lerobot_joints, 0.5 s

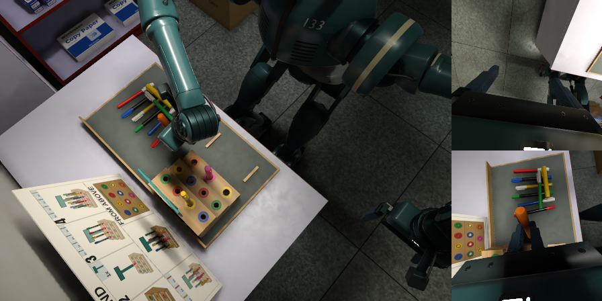R joints 116 -1 -115 75 -73 104 -30, 478 -57 148, 5 -55 -83, -99 -10 1, 14. L joints 15 110 -6 106 112 -94 13, 338 474 188, 0 0 -100, 0 -100 0, 110. Torso joints 306. Base. Camera 598 267 824, -24 -25 -94, -70 72 -2
{"right_j1.pos": 115.9, "right_j2.pos": -1.5, "right_j3.pos": -114.9, "right_j4.pos": 74.5, "right_j5.pos": -73.5, "right_j6.pos": 104.3, "right_j7.pos": -30.3, "right_grip.pos": 13, "left_j1.pos": 15.1, "left_j2.pos": 110.5, "left_j3.pos": -6.1, "left_j4.pos": 105.7, "left_j5.pos": 111.6, "left_j6.pos": -93.7, "left_j7.pos": 12.7, "left_grip.pos": 100, "t1.pos": 305.8, "forward.pos": 0.0, "left.pos": 0.0, "turn_left.pos": 0.0}

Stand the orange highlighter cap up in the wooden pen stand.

{"right_j1.pos": 123.3, "right_j2.pos": -4.3, "right_j3.pos": -116.6, "right_j4.pos": 99.4, "right_j5.pos": -98.4, "right_j6.pos": 92.1, "right_j7.pos": -48.1, "right_grip.pos": 0, "left_j1.pos": 15.0, "left_j2.pos": 110.5, "left_j3.pos": -6.0, "left_j4.pos": 105.6, "left_j5.pos": 111.7, "left_j6.pos": -93.7, "left_j7.pos": 12.7, "left_grip.pos": 100, "t1.pos": 305.7, "forward.pos": -0.1, "left.pos": -0.1, "turn_left.pos": 0.0}
